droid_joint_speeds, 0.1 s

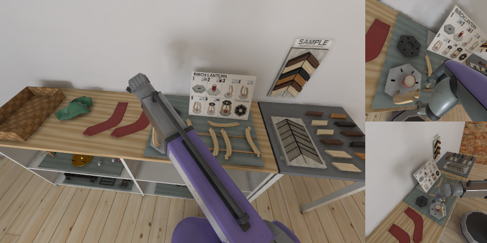R joints -41 100 152 -20 -99 65, 558 377 263, -32 6 -95, 82 -49 -30, 21, tips 15 20 122, 15 75 123, 6 36 87, -9 31 78, -19 32 70. Torso joints 695. Base. Head 7 49. Camera 33 182 852, 66 8 -75, 12 -99 0

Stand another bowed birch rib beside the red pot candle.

[0.00, 0.04, 0.005, 0.00, -0.04, -0.02, 0.78, 0.000, 0.000, 0.000, 0.000, 0.000, 0.000, 0.000, 0.000, 0.000, 0.000, 0.000, 0.000, 0.000, 0.000, 0.000, 0.000, 0.000, 0.000, 0.00, 0.00, 0.00]
